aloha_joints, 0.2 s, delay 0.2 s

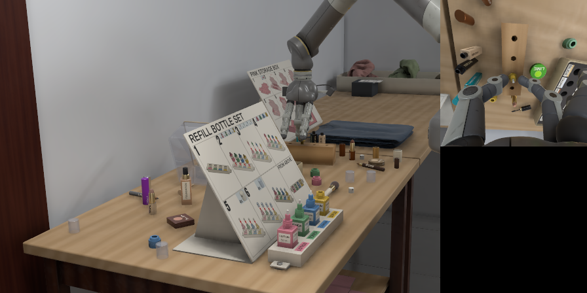R joints 22 45 -6 87 -7 60 -144, 618 -255 95, -1 6 -100, -12 99 6, 18, tips 0 -22 175, 30 124 157, 0 19 178, -30 125 157. Torso joints 749. Base. Camera -64 1630 543, 45 -86 -24, -89 -46 -3
[0.380, 0.784, -0.102, 1.510, -0.127, 1.039, -2.521, 0.12, 0.000, -0.022, 0.175, 0.030, 0.124, 0.157, 0.000, 0.019, 0.178, -0.030, 0.125, 0.157, 0.749, 0.000, 0.000, 0.000]

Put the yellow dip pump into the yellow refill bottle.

[0.381, 0.790, -0.100, 1.510, -0.123, 1.029, -2.518, 0.00, 0.000, -0.015, 0.176, 0.030, 0.125, 0.156, 0.000, 0.012, 0.178, -0.030, 0.124, 0.157, 0.749, 0.000, 0.000, 0.000]
